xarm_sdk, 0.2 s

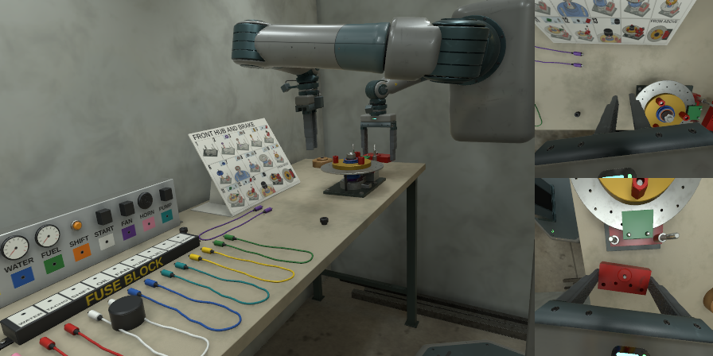R 531 -298 80, 0 0 -100, 100 -2 0, 108. L 578 60 186, 0 0 -100, 32 -95 0, 26. Base. Camera -202 1033 394, 70 -67 -24, -71 -70 -9
right.set_servo_cartesian([531.3, -298.0, 80.3, -179.9, -0.1, 88.9])
right.set_gripper_position(716)
left.set_servo_cartesian([577.9, 59.9, 185.7, 179.8, 0.0, 18.7])
left.set_gripper_position(172)
base.move(0.0, 0.0, 0.0)

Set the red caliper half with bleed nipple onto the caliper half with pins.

right.set_servo_cartesian([531.2, -292.0, 142.3, -179.9, -0.1, 89.9])
right.set_gripper_position(648)
left.set_servo_cartesian([577.5, 59.8, 184.4, 179.8, -0.1, 18.7])
base.move(0.2, -0.1, 0.0)
